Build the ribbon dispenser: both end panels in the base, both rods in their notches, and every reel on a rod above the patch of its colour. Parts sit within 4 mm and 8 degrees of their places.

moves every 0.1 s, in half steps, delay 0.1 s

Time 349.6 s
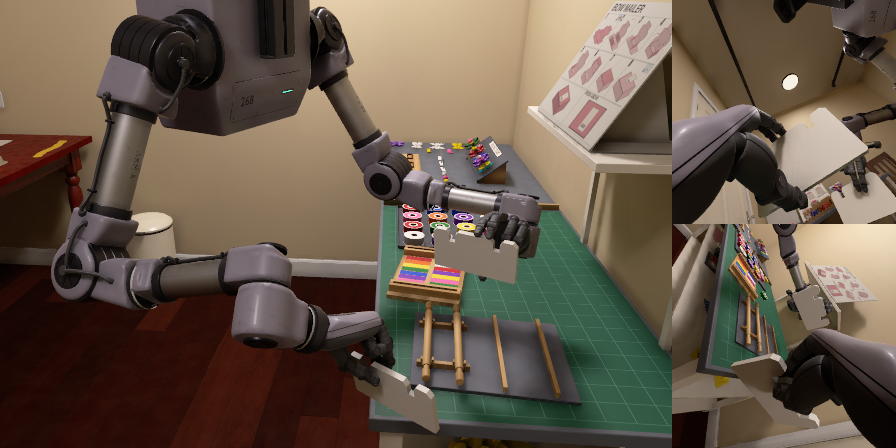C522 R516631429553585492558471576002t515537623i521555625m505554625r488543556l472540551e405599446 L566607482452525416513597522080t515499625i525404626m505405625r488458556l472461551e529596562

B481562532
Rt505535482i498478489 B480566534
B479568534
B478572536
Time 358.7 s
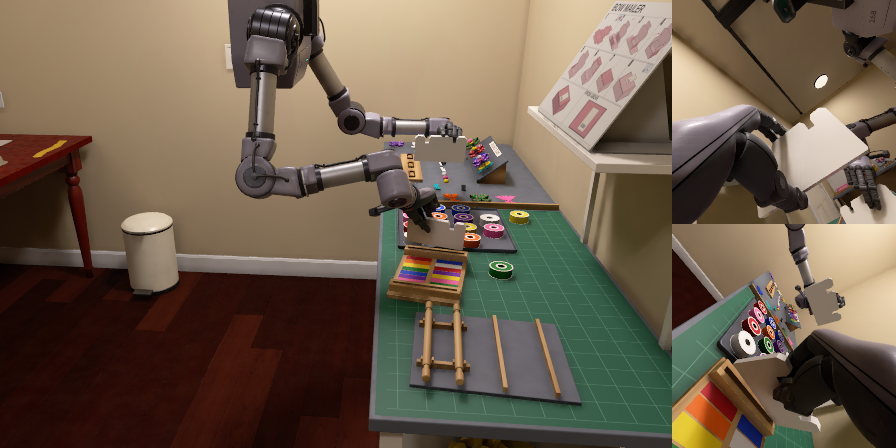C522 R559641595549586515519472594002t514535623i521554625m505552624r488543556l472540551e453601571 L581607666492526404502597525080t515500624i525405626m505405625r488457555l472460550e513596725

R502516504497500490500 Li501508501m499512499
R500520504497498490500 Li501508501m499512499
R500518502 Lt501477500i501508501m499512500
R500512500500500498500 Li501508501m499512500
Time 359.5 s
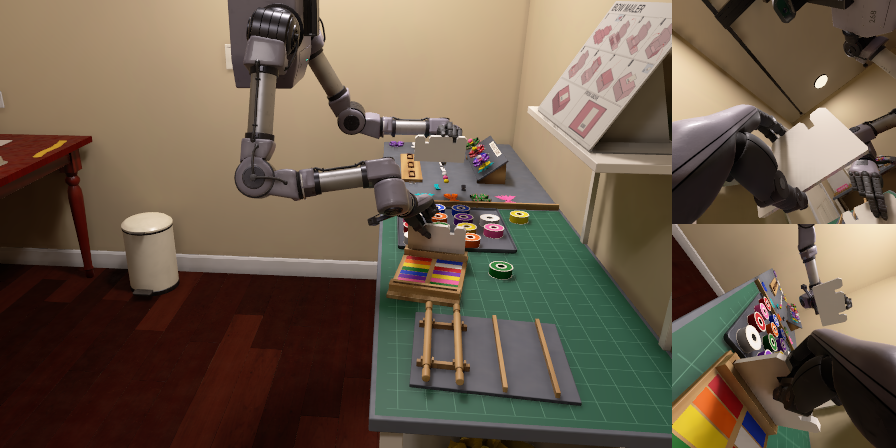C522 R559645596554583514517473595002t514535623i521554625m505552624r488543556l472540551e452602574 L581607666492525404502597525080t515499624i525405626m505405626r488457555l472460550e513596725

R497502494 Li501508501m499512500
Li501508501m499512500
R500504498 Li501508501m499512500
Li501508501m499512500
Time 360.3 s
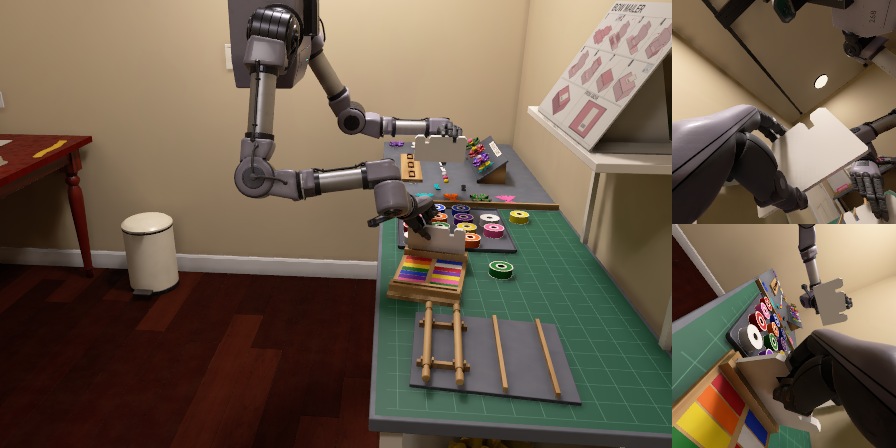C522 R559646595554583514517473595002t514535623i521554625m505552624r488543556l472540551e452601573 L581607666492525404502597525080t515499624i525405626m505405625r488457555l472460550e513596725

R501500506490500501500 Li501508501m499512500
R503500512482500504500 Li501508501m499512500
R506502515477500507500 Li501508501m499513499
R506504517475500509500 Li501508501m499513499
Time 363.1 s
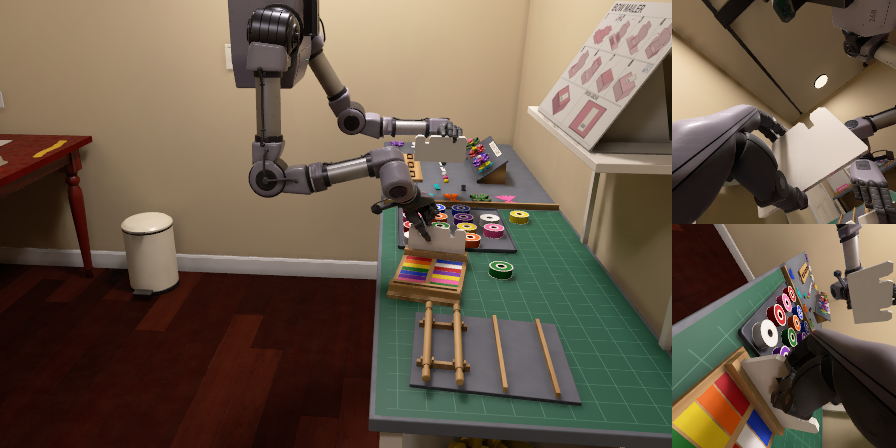C522 R559648600548587492518500598018t515529624i522563625m505563625r489540562l473537556e457607595 L581607664492526404502597525080t515499624i525405626m505405626r488457555l472460550e513596724

R490398515504498500500i500502500l500500502 L506500449i501508501m499512499
R504388520506498501500 L506500449i501508501m499512500
R512388521508496501500 L506500449i501508501m499512500
R516388520510496501500 L506500451i501508501m499512500
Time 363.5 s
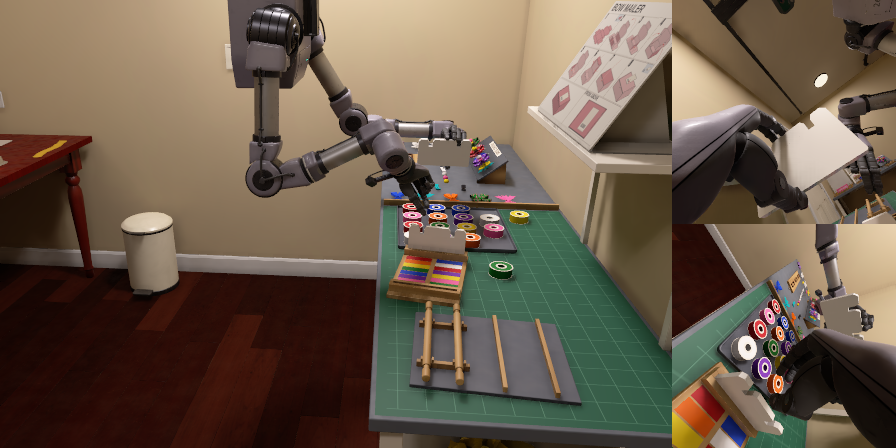C522 R556628602548588494517498599025t515527625i522567625m505567625r489540566l473537559e457607594 L582607654492525404502597525080t515499625i525405626m505405625r488457555l472460550e514596717

R516386520510496501500 L506498449i501508501m499512499
R517386522510496503500 L506500449i501508501m499513499
R519392524510496503500 L506500451i501508501m499513499
R528404535514494502500 L506498451i501508501m499512500
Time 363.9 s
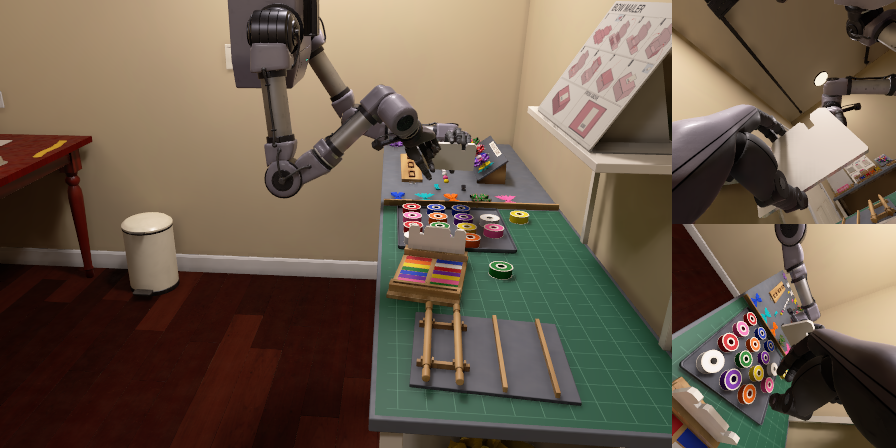C522 R559605607547588501514491599026t515527625i522568625m505567625r489540566l473537559e470606591 L583607643492525404502597525080t515499625i525405626m505405625r488457555l472460550e516595710

R536424548520492502500 L506500449i501508501m499512500
R538456554523492503500 L504500449i501508501m499512500
R531486545521494504500 L504500451i501508501m499512499
R519498528512496501500 L505500455i501508501m499512499
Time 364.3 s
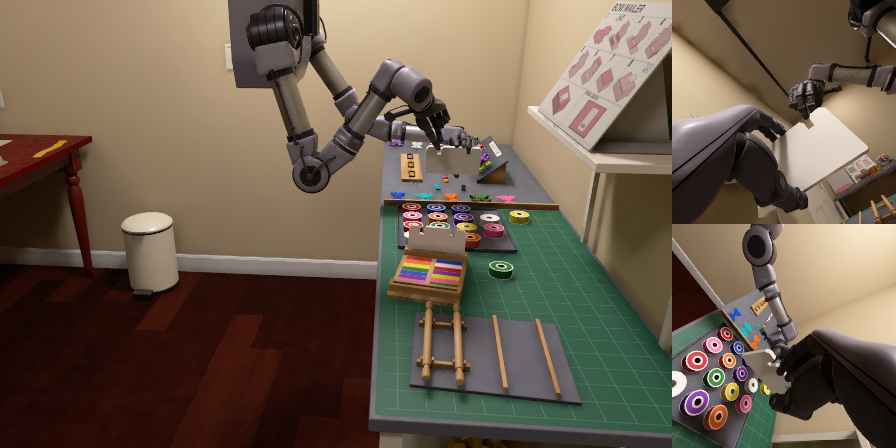C522 R565589615546588512511482598026t515527625i522568625m505567625r489540566l473537559e486604595 L585607634492525404502597525080t515499625i525405626m505405626r488457555l472460550e519592703

L506500461i501508501m499512499
L503500475t501477500i501508501m499512500
Li501508501m499512500
Li501508501m499512500
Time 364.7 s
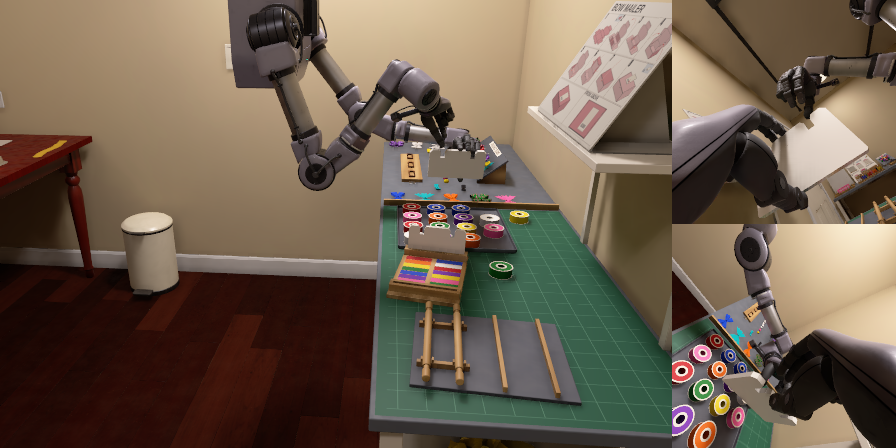C522 R568589620545587519509475596026t515527625i522568625m505567625r489540566l473537559e488603598 L585607625492525404502597525080t515499625i525405626m505405625r488457555l472460550e522589698

Li501508501m499513499
R502502502 Li501508501m498513499
R509518505500502502500 Li501508501m498513499
R519534510500504504500 Li501508501m498512500
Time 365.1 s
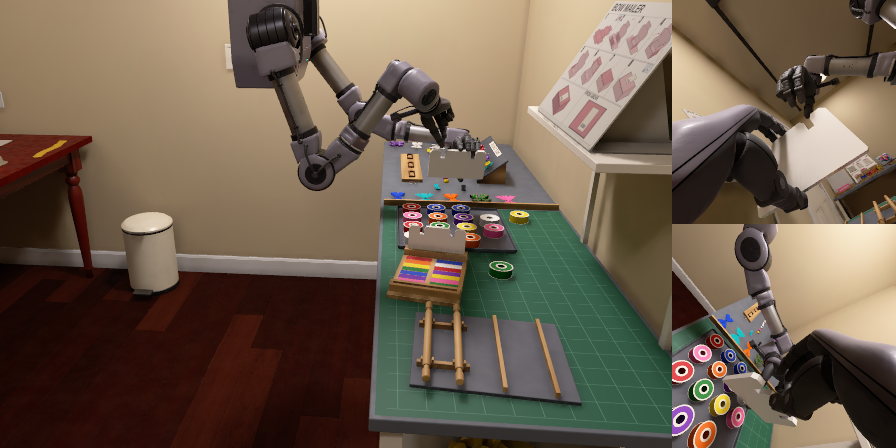C522 R568589620545587519509475596026t515527625i522568625m505567625r489540566l473537559e488603598 L586607625492525404502597525080t515499625i525405626m505405625r488457555l472460550e522589698

R523544511 Li501508501m498512500
R525546511500502502500t500503500i500499500m500498500 Li501508501m498512500
R521544510t500506500i500496500m500495500 Li501508501m498513499
R517534506t500506500m500495500 Li501508501m498513499
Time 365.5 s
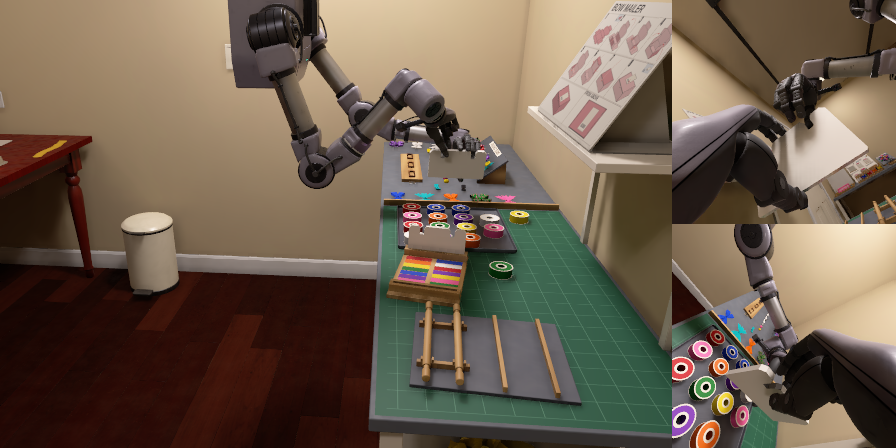C522 R572596622543588519511474596026t515527625i522568625m505567625r489540566l473537559e488604604 L586607625492526404502597525080t515499625i525405626m505405626r488457555l472460550e522589698

R508520503t500506500i500496500m500494500 Li501508501m498513499
Rt500505500i500496500m500494500 Li501508501m498512500
R500500500t500505500i500496500m500494500 Li501508501m498512500
Rt500505500i500495500m500494500 Li501508501m498512500
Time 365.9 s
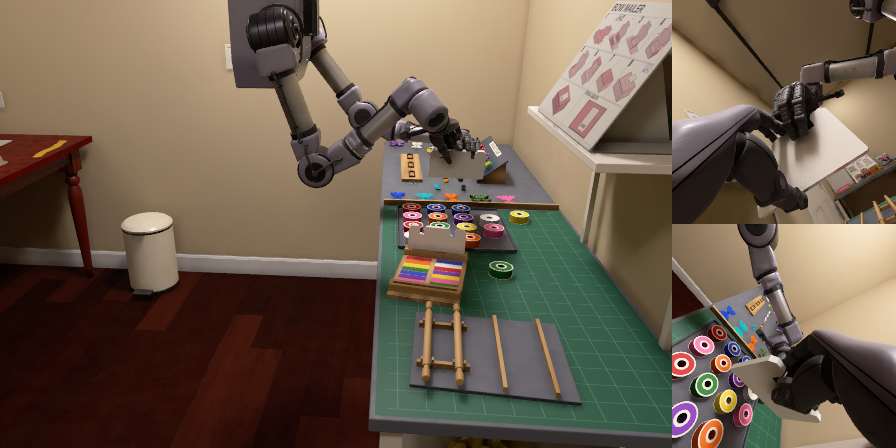C522 R575602623543588518511475596011t515535625i522562625m505560626r489540566l473537559e487604606 L585607625492525404502597525080t515499625i525405626m505405625r488457555l472460550e522589698

Rt500502499i500495500m500499499 Li501508501m498513499
Rt500500499i500495500 Li502508501m498513499
Ri500495500m500500499 Li502508501m498513499
Rt502518494i500494497m500491496r500500499l500500499 Li502508501m498513500
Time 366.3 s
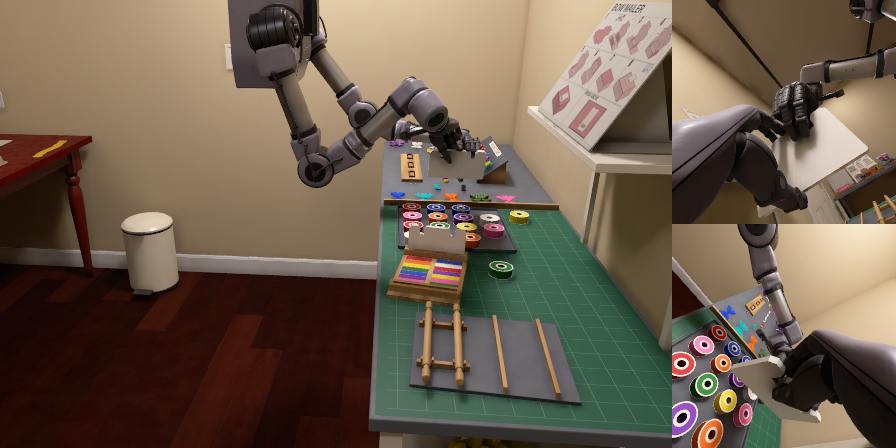C522 R575602623543588518511475596007t515536625i521557626m505558626r489540566l473537559e487604606 L586607625492525404502597525080t515499625i525405626m505405625r488457555l472460550e522589698

Rt504534485i499487493m500484492r500500497l500500497 Lt501483501i501506501m499509500
Rt506543476i498481490m500479489 Lt500494500i500502500m500503500
Rt506540477i498479490m500479488r500500497l500500497 Lt500501500i500499500m500500499
Rr500500497l500500498 Lm500499500
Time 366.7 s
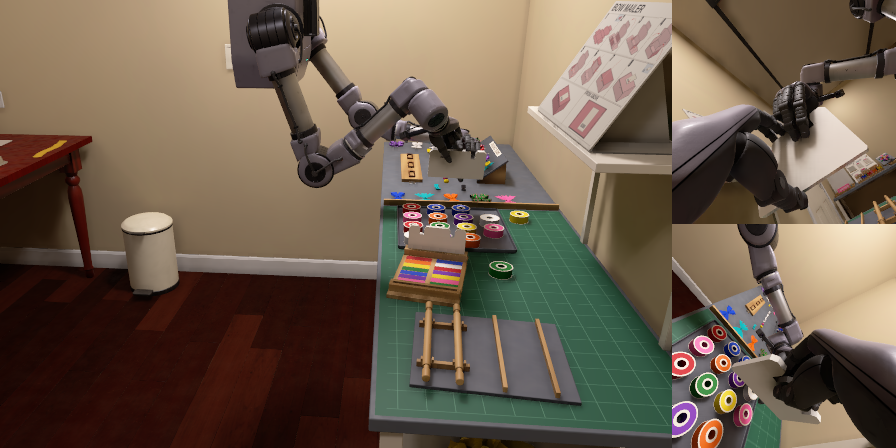C522 R575602623543588518511475596003t515539624i521557625m505557625r489540563l473537557e487604606 L586607625492525404502597525081t515500625i525404626m505404626r488457555l472460550e522589698

Rl500500498 Lt500501500i500499500
Rr500500497l500500498 Lm500499500
Lt500502500i500497500m500497500
Rm500478488r500501497l500501498 Lt500503500
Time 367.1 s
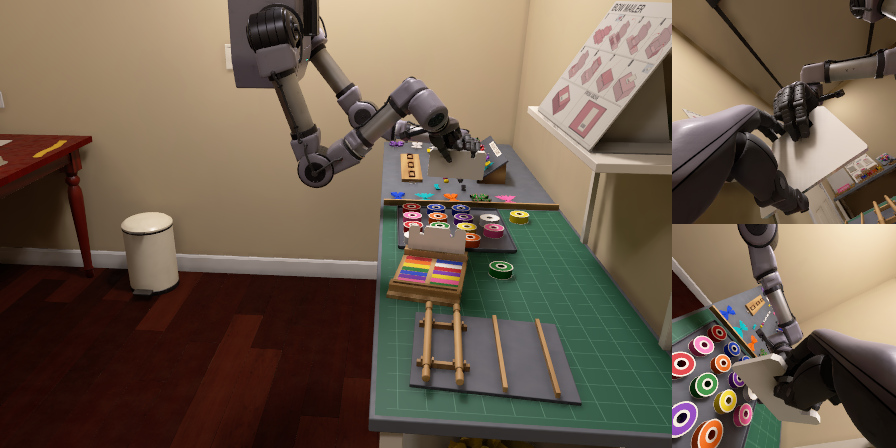C522 R575602623543588518511475596002t515539624i521557625m505557625r489540561l473537555e487604606 L586607625492525404502597525084t515502624i525403626m505403625r488457555l472460550e522589698

Li500499500
Lt500502500r500502504l500501503
Rm500478487r500501499l500501499 L500498504t500502500i500499500m500499500r500503506l501502505
L501492528t500504500i500497500m500497500r500502508l501502506
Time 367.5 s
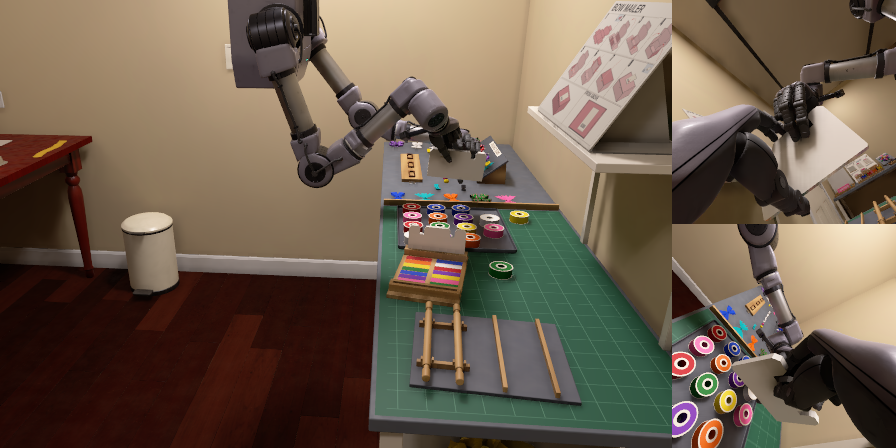C522 R575602623543588518511475596002t515539624i521557625m505557626r488541557l473538553e487604606 L586607625492525404502597525090t515505624i525400626m505400625r488457556l472460550e522589698

L503486558502500500500t500497500i500501500m500502500r500501507l500501506
R500500502r500501499l500501499 L499488583506492503500t500494500i499506500m500506500
R500502496 L493492595513482507500t500495500i499509500m500510500
R489510473500502500500 L481500593517474510500t500496500m500505500
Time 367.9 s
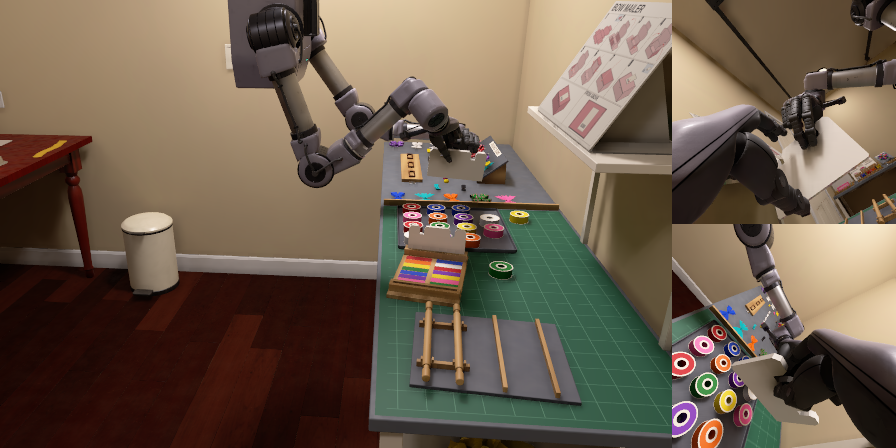C522 R575602623543588518511475596002t515539624i521557625m505557626r488542556l472539552e487604606 L586605635494527404501596527087t515503624i525402627m505402625r489460565l473462559e518593704

R476520446500504500500 L477502581519470510500t500495500i500500499m500504500
R467530419500506500500 L476504573519468510500t500496500i500501499
R463536404502508500500 L476506573519468510500t500493501i500502500m500504500
R460540398502508500500 L476506575519468510500t500499500i500501500m500501500
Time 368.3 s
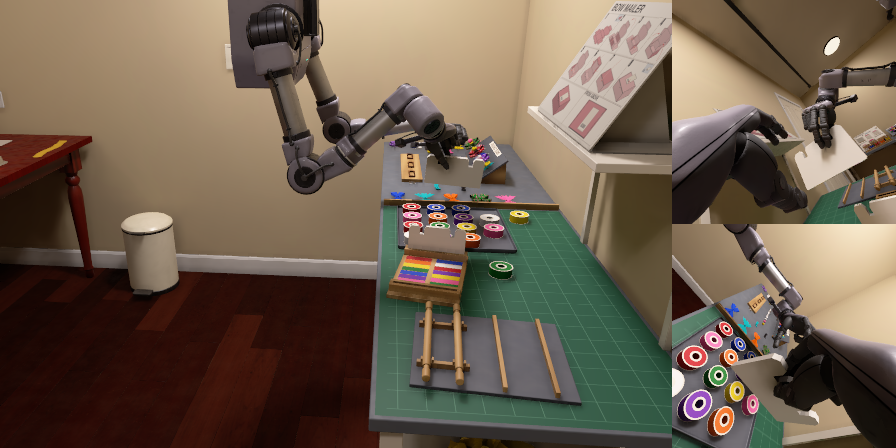C522 R572604616544588518513474596002t515539624i521557625m505557626r488543556l472540551e479605590 L583605652508539408490592538076t515499624i525407626m505408625r489460566l473462559e498603718

R458540396502508498500 L478506575519468510500t500498500i500502500m500501500
R458540396500506498500 L478506575521468510500t500502500i500501500m500499500
R458540394500508500500 L479506577521468512500t500502500
R460538396502508500500t507538478m500477486 L478506575521468512500
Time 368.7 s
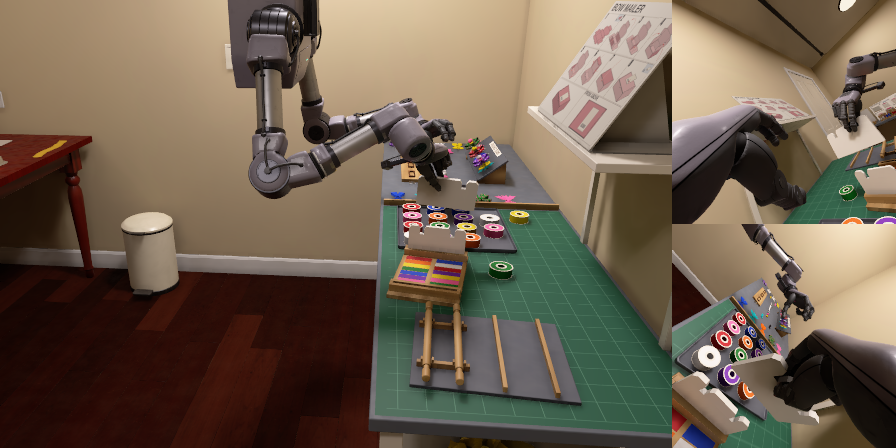C522 R563614592545588516518473595002t515539624i521557625m505557626r488543556l472540551e461593556 L579607670526555421471583548071t515496625i524410625m505410625r489460566l473462559e482605731

R460538396502508500500 L480506575521466510500
R460538396500508498500 L480506575521466510500
R460538398500508498500 L482508575521468510500
R460540398500508500500 L482508575521468510500
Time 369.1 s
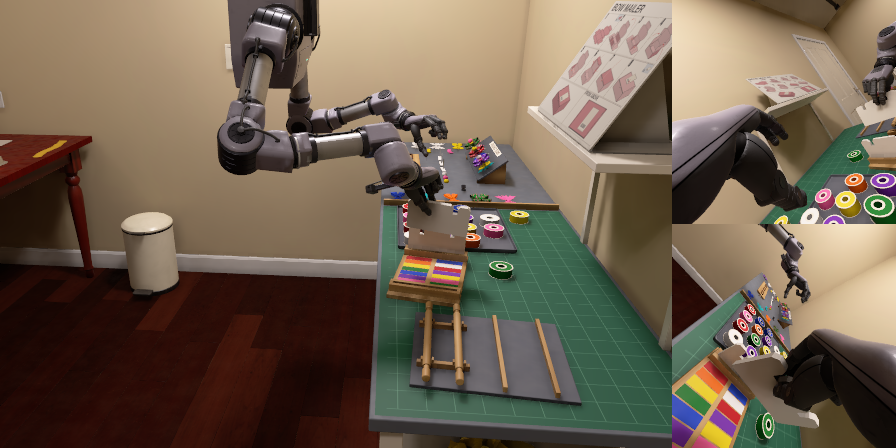C522 R554622571546588514524473593002t515539624i521557625m505556625r488543556l472540551e450569533 L575609686538568438453572551073t515497625i524410626m505409625r489460566l473462559e468603743

R462540400502508500500 L482508575523468509500
R466546411502506500500 L483508576523466511500
R472552433500504500500 L482510575523466511500
R483558460 L483510578523466511500
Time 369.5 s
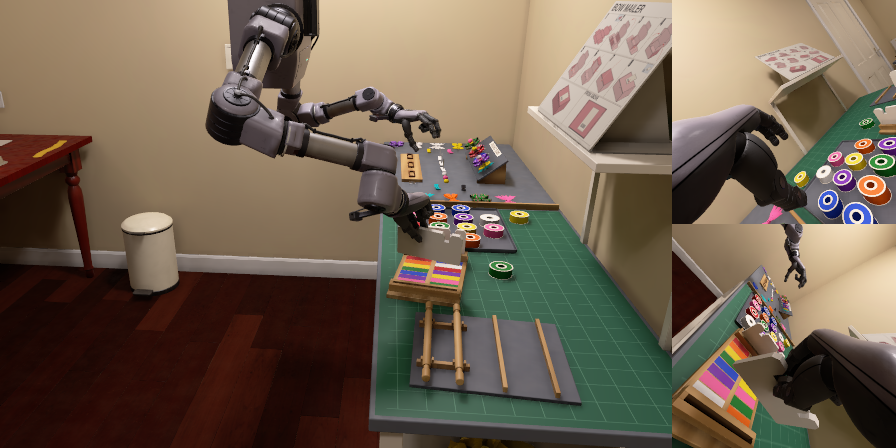C522 R546630550547587512529472592002t516539624i521557625m505556625r488543556l472540551e449555525 L571610702544579458437561549073t515497625i524410626m505409625r489460566l473462559e457598750

R492554487 L483510576523468511500
R500536500 L483510576523468511500
L484510572521468510500
L487510560519472508500
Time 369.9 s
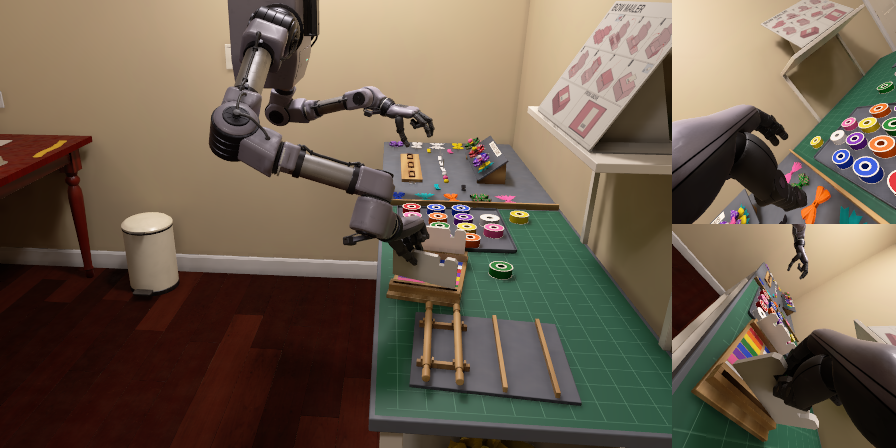C522 R544641545547587512529472591002t516539624i521557625m505556625r488543556l472540551e448564530 L567611718545587481423548541073t515497625i524410626m505409625r489460566l473462559e450594755

L491508545515480506500
L497506527509488505500
hold
hold
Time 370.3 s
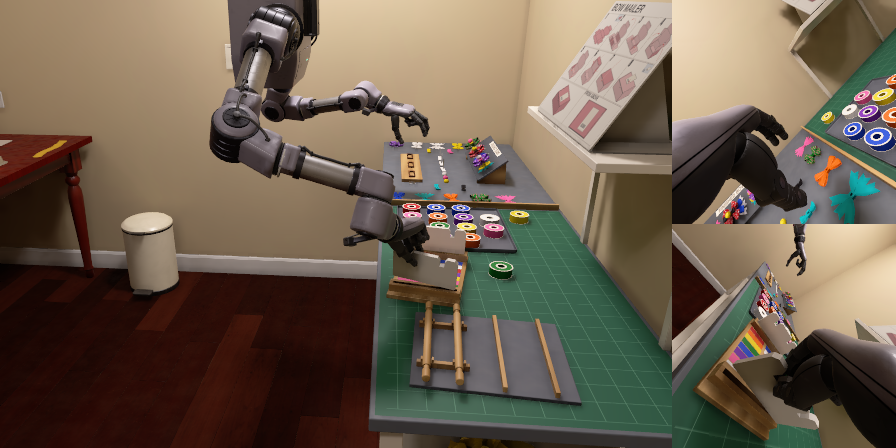C522 R544641545547588512529472591002t516539624i521557625m505556625r488543556l472540551e448565530 L565613728542591496415541534073t515497625i524410626m505409625r489460566l473462559e447592758

hold
R500502500500496498500
R500506500499490494500
R500508500499488492500
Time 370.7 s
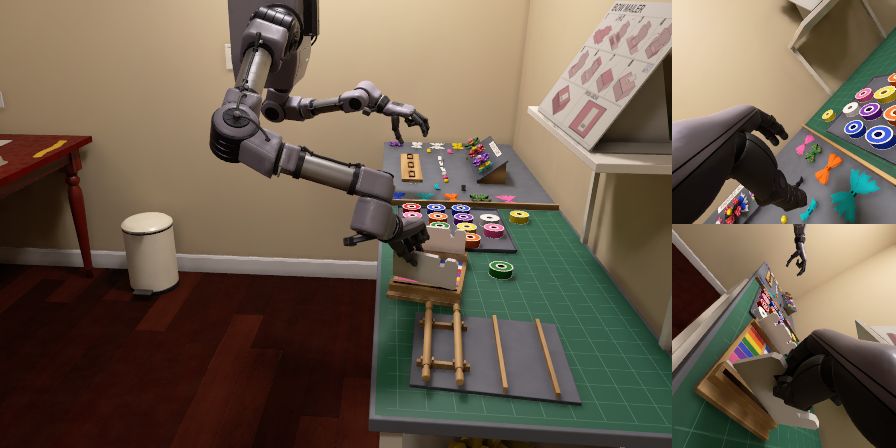C522 R544641545547587512528472592002t516539624i521557625m505556625r488543556l472540551e449565530 L565613728542591496415541533073t515497625i524410626m505409625r489460566l473462559e447592757

R498508500499488492500
R498508498497490494500t505538479m500478486
R500510498498494496500
R500510500500498498500
